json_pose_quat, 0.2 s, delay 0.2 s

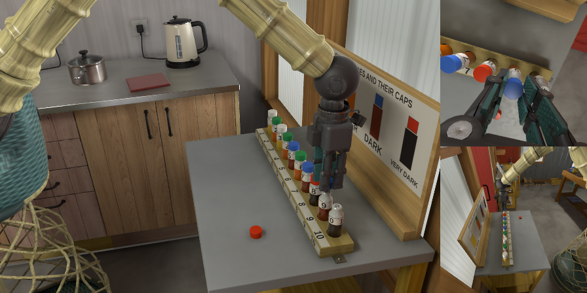R 685 -680 1002, 0 1 -100, -39 -92 0, 26. Base. Camera 126 -1179 1497, 44 76 -49, 84 -53 -7
{"arm": {"position": [0.685, -0.680, 1.002], "rotation": [0.002, -0.980, 0.200, 0.003], "gripper": 0.026}, "base": [0.000, 0.000, 0.000]}

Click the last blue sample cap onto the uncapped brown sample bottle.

{"arm": {"position": [0.685, -0.681, 0.986], "gripper": 0.000}}
